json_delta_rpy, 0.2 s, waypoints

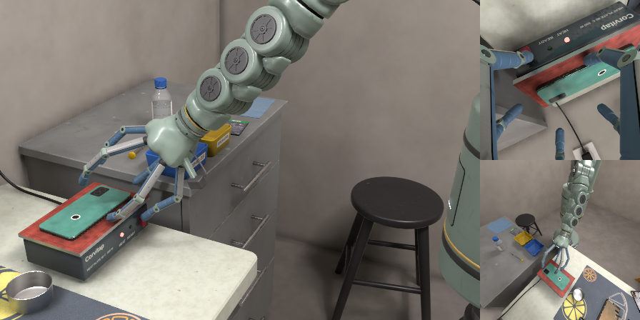R 699 298 95, 69 16 -71, 68 21 70, 123, tips 0 -70 191, 60 -20 192, 39 54 192, -39 54 192, -63 -20 192. Camera 148 977 580, 37 -82 -45, -91 -42 1

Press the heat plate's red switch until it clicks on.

{"arm": {"position": {"x": -7.8, "y": -5.1, "z": 2.3}, "rotation": {"roll": -1.4, "pitch": -1.2, "yaw": -2.9}, "thumb": {"thumb_x": 0.0, "thumb_y": 9.0, "thumb_z": 1.0}, "index": {"index_x": 35.0, "index_y": -11.0, "index_z": -5.0}, "middle": {"middle_x": 5.0, "middle_y": 7.0, "middle_z": 0.0}, "ring": {"ring_x": -5.0, "ring_y": 7.0, "ring_z": 0.0}, "little": {"little_x": -9.0, "little_y": -3.0, "little_z": 0.0}}}
